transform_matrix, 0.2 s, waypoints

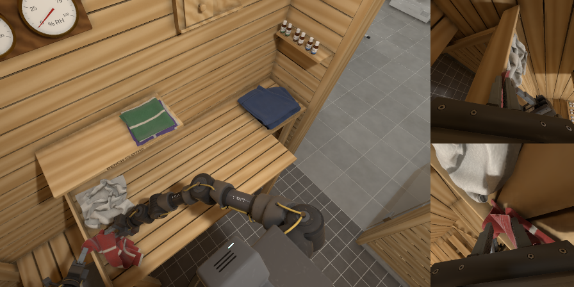R 596 218 38, 32 79 -53, -53 -32 -79, 36. L 596 336 58, 71 -56 -43, 2 -59 81, 5. Base. Camera 122 47 1189, 39 -37 -85, -66 -75 2
right matrix: 0.788 -0.528 0.316 0.596 -0.530 -0.319 0.786 0.218 -0.315 -0.787 -0.531 0.038; gripper: 0.036
left matrix: 0.704 0.024 0.710 0.596 0.583 -0.589 -0.559 0.336 0.404 0.808 -0.428 0.058; gripper: 0.005
base: 0.000 0.000 0.000

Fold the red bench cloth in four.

right matrix: 0.788 -0.528 0.317 0.596 -0.530 -0.319 0.786 0.219 -0.314 -0.787 -0.531 0.038
left matrix: 0.704 0.023 0.710 0.596 0.583 -0.588 -0.560 0.336 0.405 0.808 -0.428 0.058; gripper: 0.000
